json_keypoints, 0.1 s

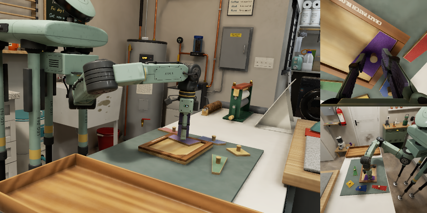R 654 112 53, 0 0 -100, -39 92 0, 37. Base. Camera 1036 -868 360, -44 88 -19, 88 46 7
{"arm": {"points": [653.7, 112.6, 173.2, 665.0, 86.1, 53.3, 642.4, 138.8, 53.2]}, "base": [0.0, 0.0, 0.000]}

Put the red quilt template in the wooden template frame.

{"arm": {"points": [653.7, 112.5, 177.2, 665.0, 86.1, 57.3, 642.4, 138.9, 57.2]}, "base": [-0.1, 0.0, 0.000]}
